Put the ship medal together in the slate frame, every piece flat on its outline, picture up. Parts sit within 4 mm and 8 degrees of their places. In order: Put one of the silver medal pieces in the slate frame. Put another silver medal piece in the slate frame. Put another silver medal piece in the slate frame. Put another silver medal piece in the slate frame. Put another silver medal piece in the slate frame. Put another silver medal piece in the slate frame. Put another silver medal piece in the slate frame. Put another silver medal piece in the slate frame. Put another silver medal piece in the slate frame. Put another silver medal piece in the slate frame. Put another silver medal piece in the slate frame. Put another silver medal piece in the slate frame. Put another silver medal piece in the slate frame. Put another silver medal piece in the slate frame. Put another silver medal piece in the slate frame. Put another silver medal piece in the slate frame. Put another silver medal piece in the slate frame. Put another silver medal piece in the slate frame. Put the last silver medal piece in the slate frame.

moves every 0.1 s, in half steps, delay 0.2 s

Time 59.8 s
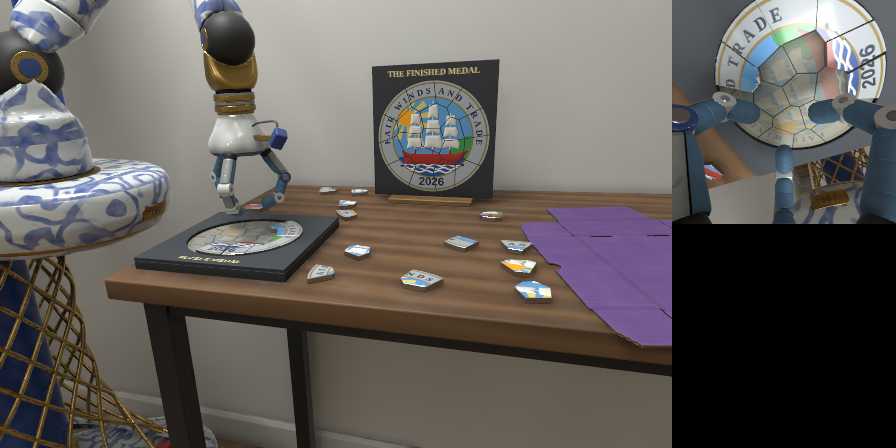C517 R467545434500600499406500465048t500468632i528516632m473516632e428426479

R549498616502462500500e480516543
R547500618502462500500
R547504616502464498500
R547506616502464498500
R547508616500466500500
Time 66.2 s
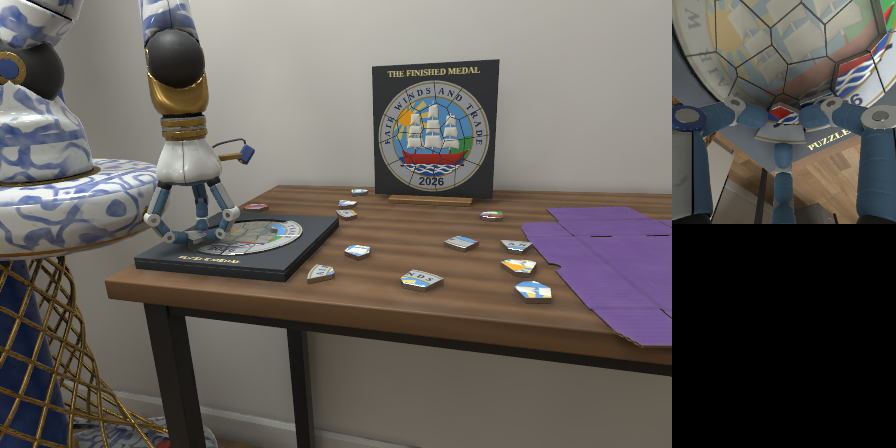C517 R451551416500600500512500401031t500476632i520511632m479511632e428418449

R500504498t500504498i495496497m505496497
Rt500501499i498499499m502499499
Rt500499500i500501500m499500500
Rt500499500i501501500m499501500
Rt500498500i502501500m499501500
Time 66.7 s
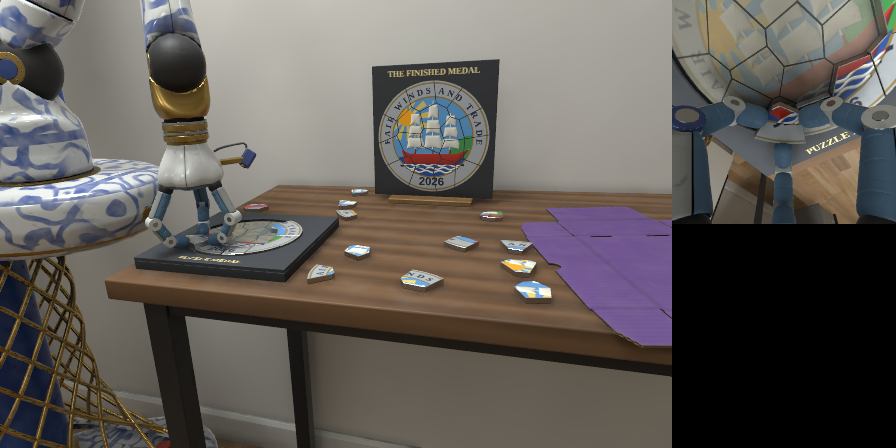C517 R451553415500600500512500401032t500475632i521511632m479511632e429419448

Rt500497500i503502500m498502500
Rt500494500i506504500m495504500
Rt500495501i505503501m495503501
hold
hold
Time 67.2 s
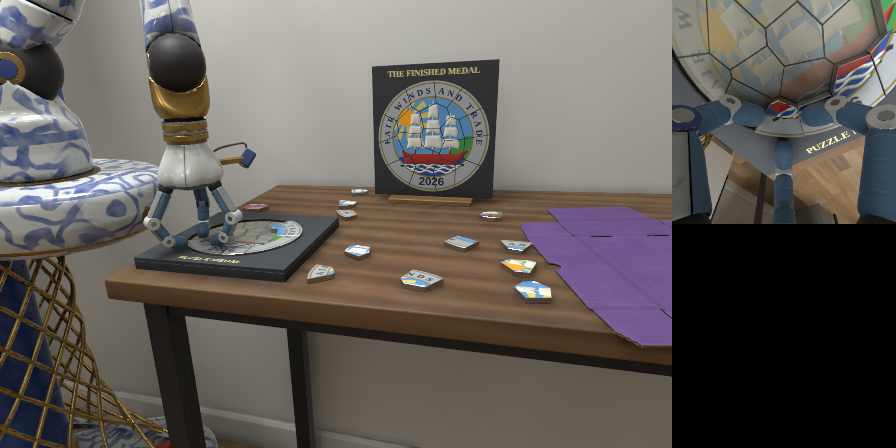C517 R451552415500600500512500401039t500471632i524513632m476513632e429419448

Ri502501500m499501500
hold
Ri502501501
Ri501501501
hold
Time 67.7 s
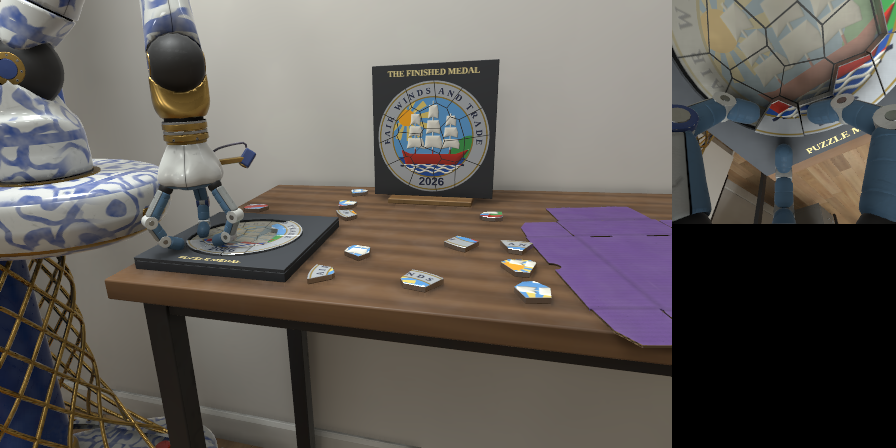C517 R451552415500600500512500401047t500468633i527516632m473516633e429419448

hold
hold
R500502502
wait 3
R500486502
R501472508500498500500
R506466536500490500500
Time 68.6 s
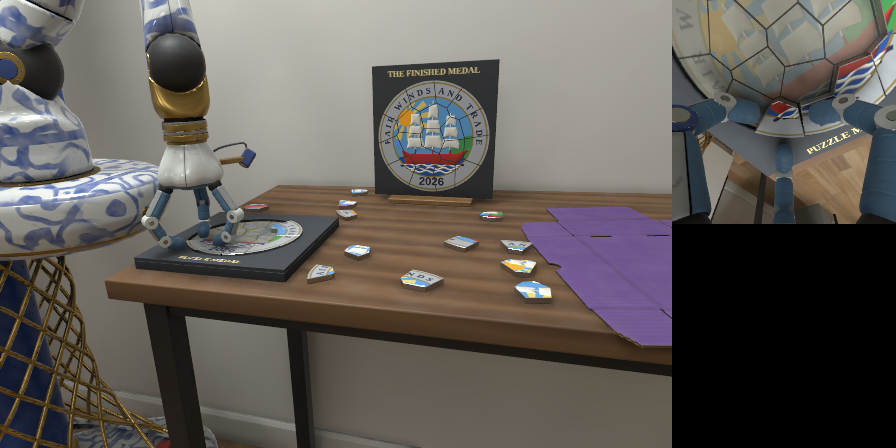C517 R451552416500600500512500401048t500468633i528516632m472516633e429418448

R511470565500480500500
R518476594500466500500i500499500
R519484613500456500500e464490555
R520492621502450502500e470496554
R522496621502448502500e477500549
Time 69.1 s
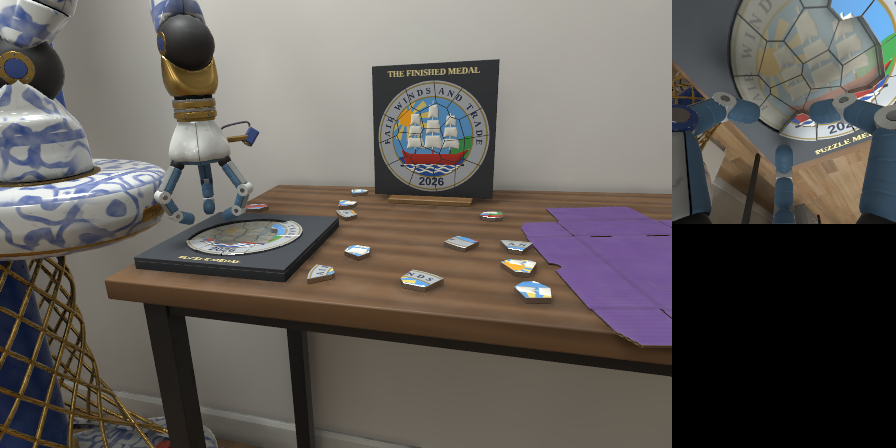C517 R453545428501600500526500403048t500468633i528516633m472516633e420414456

R522502621502446500500
R522506621502448498500
R522510621502452498500
R519516613502458500500
R512532581502470500500
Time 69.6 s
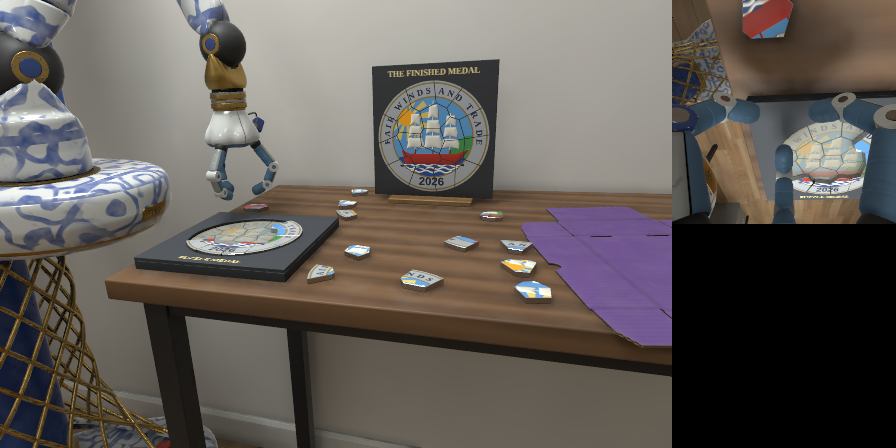C517 R458545460500600500567500426048t500468633i528516633m472516633e415414470

R507542544502484500500
R504532515502494500500
hold
R500500500
R500498500500500498500
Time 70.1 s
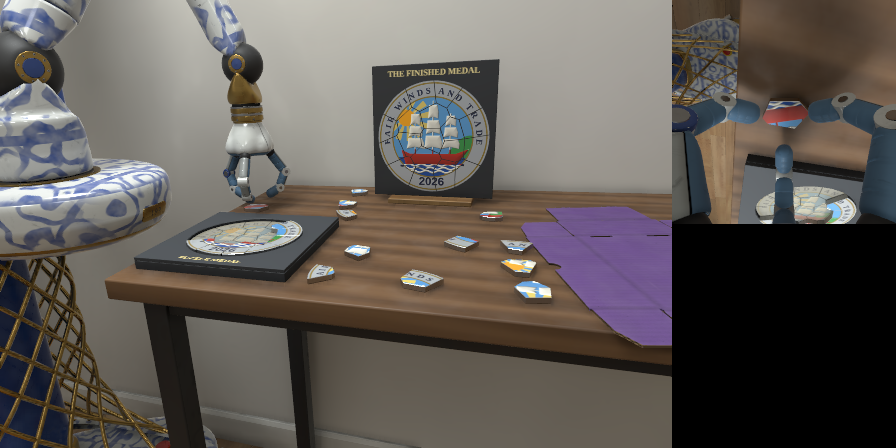C517 R461552478499600500582500443048t500468633i528516633m472516633e419420479

hold
hold
R500500498
hold
R500508500500498500500
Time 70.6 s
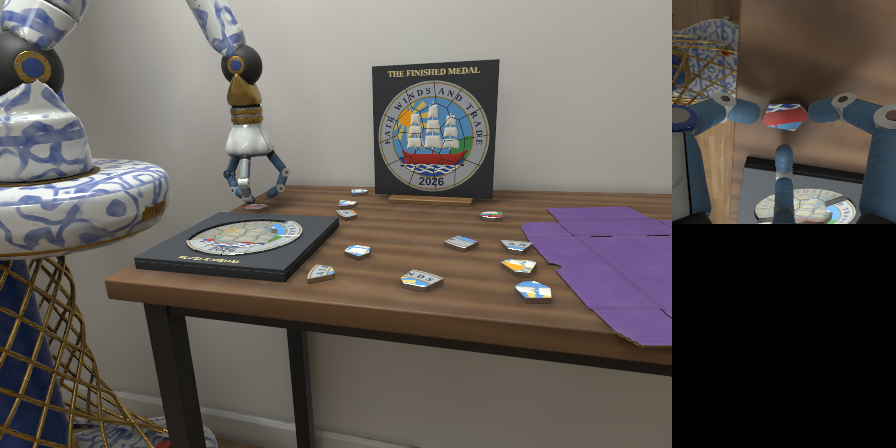C517 R461552478500600500582500443048t500468633i528516633m472516633e419420479

R502522500500496500500
R502530500500496500500
R500528500
R498518500
hold
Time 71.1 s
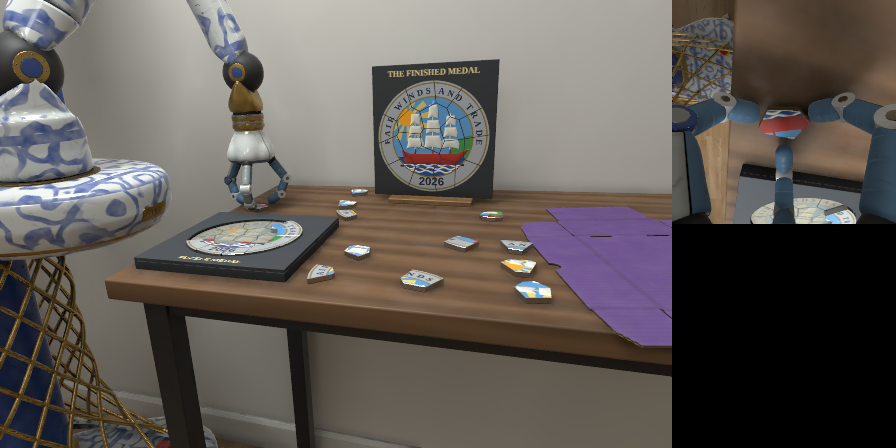C517 R461556478500600500583500445048t500468633i528516633m472516633e422422479

Rt500504500i495498500m504497500
R498508500i495498501
hold
Rt500503501i496498501m504498501
Rt500505501i497498501
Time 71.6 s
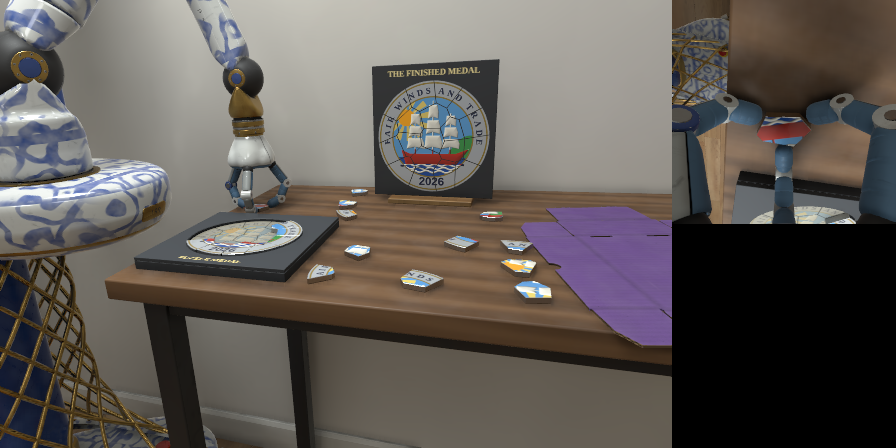C517 R461558478501600500583500445042t500471632i526514632m475514632e424423479

Ri497498501m503498501
Rt500499501i500500501m500500501
Rt500501500i497498499m503498499
Rt500503498i493496497m507496497
R500506500t500505498i491496496m509495496
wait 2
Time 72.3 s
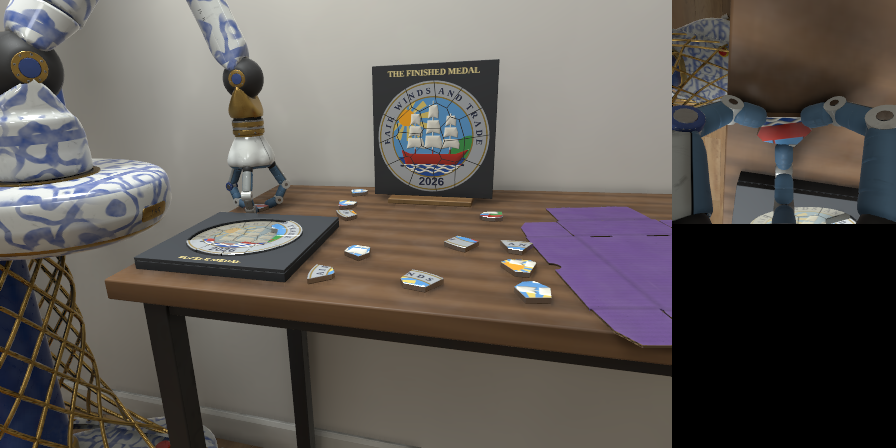C517 R461558478500600500583500445034t500475631i522512631m478512631e424423479

R500492500
R500478498500496500500
R499456494500478500500
R498442486500458502500
R499446461500432502500
R499464433500414502500e490472439
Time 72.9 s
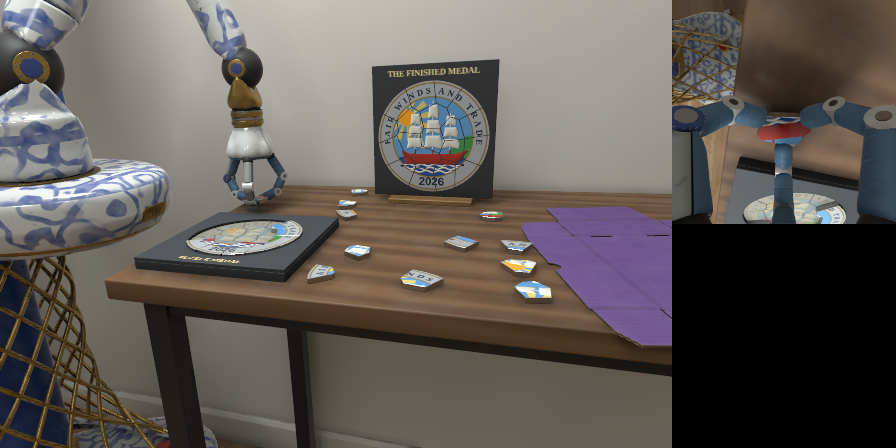C517 R461552477500600500589500454034t500475632i521512631m479512632e420421477

R499480421502404502500e501480437
R499488423502402502500
R499492425500402500500
R498496427500400500500
R500498429500400500500
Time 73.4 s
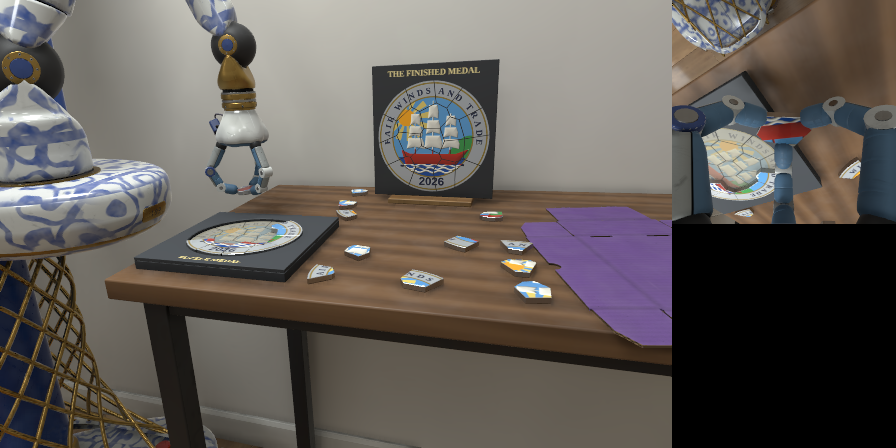C517 R461544460500600501595500531034t500475632i521512631m479512632e417414462

R498500429500402502500
R498500429500402502500
R498502429500402500500
R499504425502400500500
R497508420502402500500
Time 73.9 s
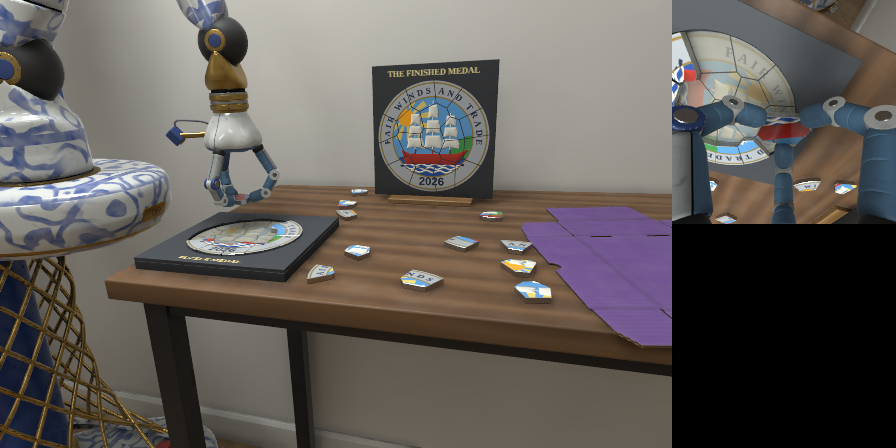C517 R461544441500600500535500594034t500475632i521512631m479512632e419412447

R498510415500404500500e508510444
R500514415500412500500e509512445
R498524439500438500500e518516454
R498532467500468500500
R500522490498488498500
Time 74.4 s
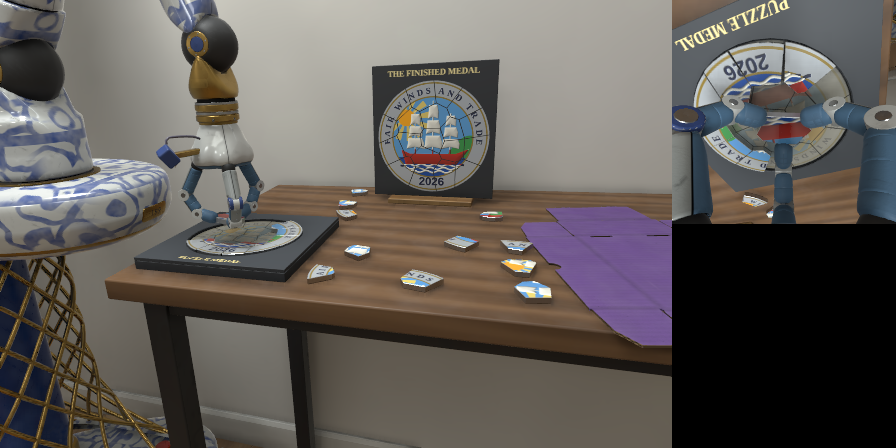C517 R461547420499600501455499589034t500475632i521512631m479512632e421414431

R500508498
hold
R500498500500500500500
hold
hold
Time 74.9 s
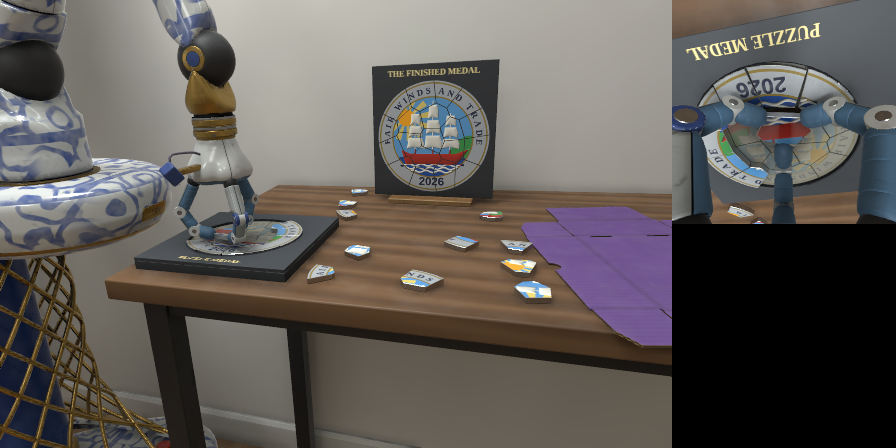C517 R461551417500600500447500585034t500475632i521512631m478512632e424417427

R500502498
R503504496500498500500
R502504498
R500504500t500504498i495497498m506498497
Rt500501499i498499499m502499499
Rt500499500i501500500m499500500
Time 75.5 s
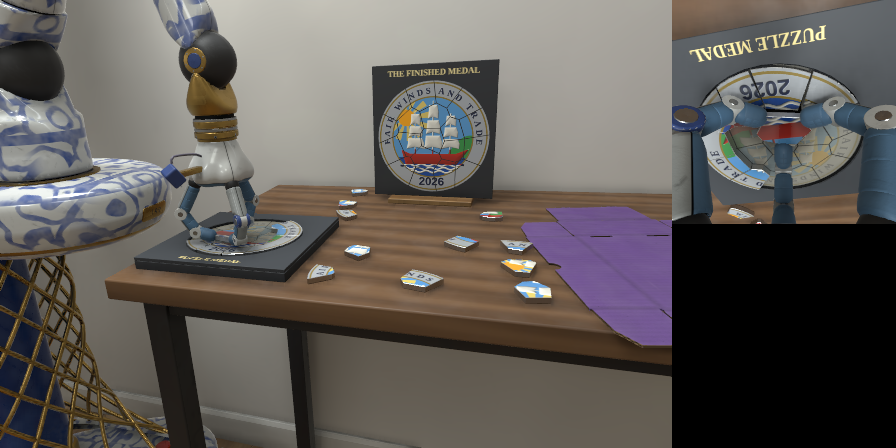C517 R461552417500600500446500584034t500475632i521512631m478512632e424418427

Rt500498500i501501500m499500500
Rt500498500i501501500m499501500
Rt500496500i503502500m496502500
Rt500496500i504503500m495503500
Rt500496501i504503501
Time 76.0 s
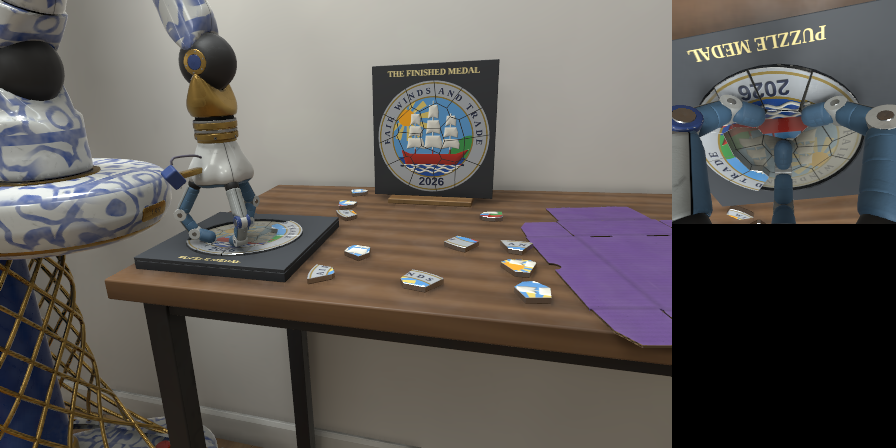C517 R461552417500600500446500584037t500473632i523513632m477512632e425418427

Rt500498501m498502501
hold
hold
R502484502i501500500
R507470507500506500500
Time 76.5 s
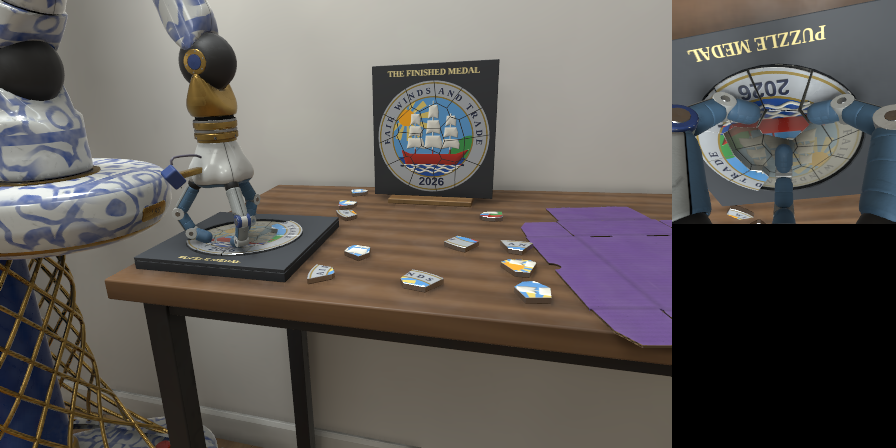C517 R461552417500600500446500584047t500468632i527516632m473516633e425418427

R527464531500526500500
R547470559500552500500
R565478580498578500500
R572486589498594500500
R572492589500602500500
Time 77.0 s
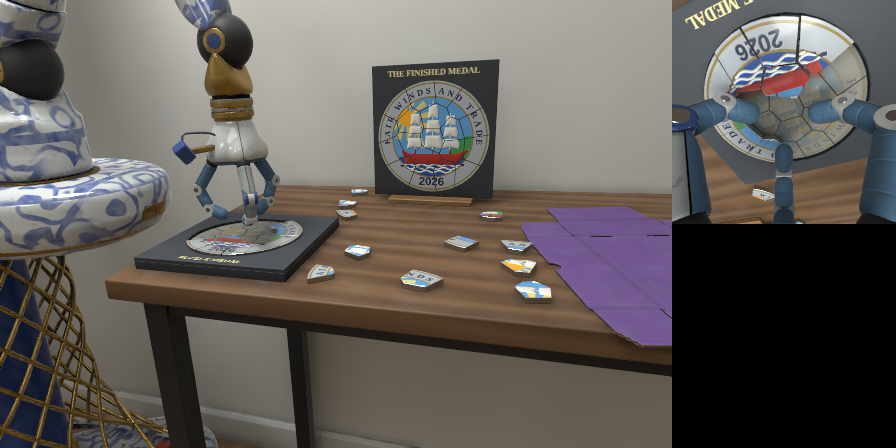C517 R468545425500600500469500595047t500468633i528516632m473516633e423415433

R568496587500604500500
R567498584498604500500
R567500583498604498500
R567504584498604498500e529536578
R569508585500602498500e529544580
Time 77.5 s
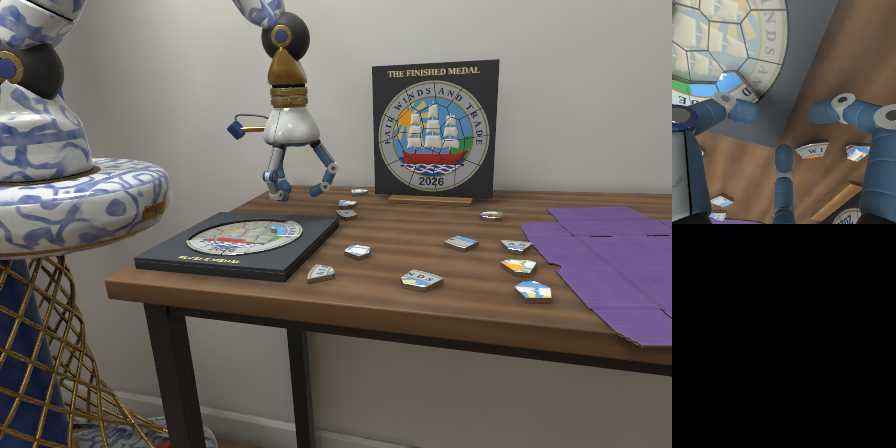C517 R486543449499600499557501582047t500468633i528516632m473516633e431420451

R574512592500600498500e531552578
R572516591498592498500
R553532570498568498500
R532544540501540496500
R514532513503518496500
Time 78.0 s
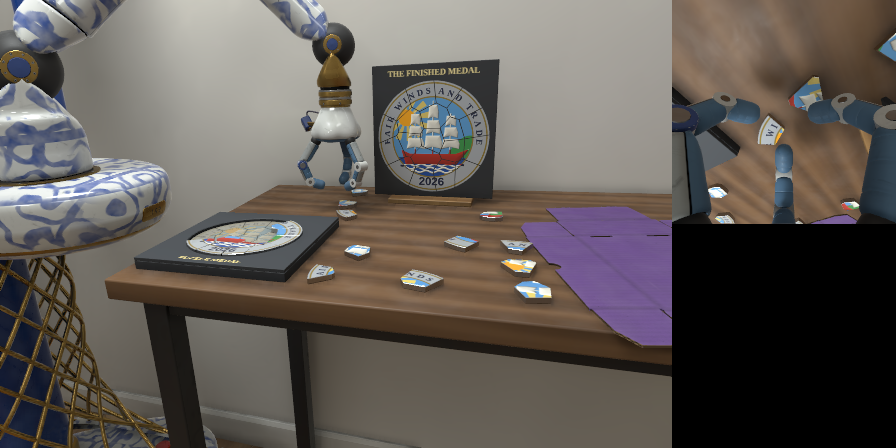C517 R503546472499600499600501510047t500468633i528516632m473516633e440432471

hold
hold
R498500500500500500500
hold
hold
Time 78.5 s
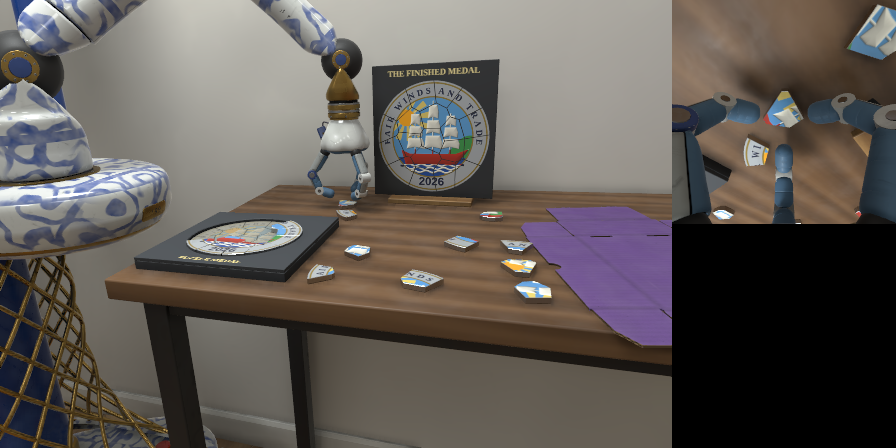C517 R506552475500600500600500497047t500468633i528516632m473516633e443439475

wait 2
R500514498500504500500
R500528498500508500500
R500532500
R500524500
R500512500
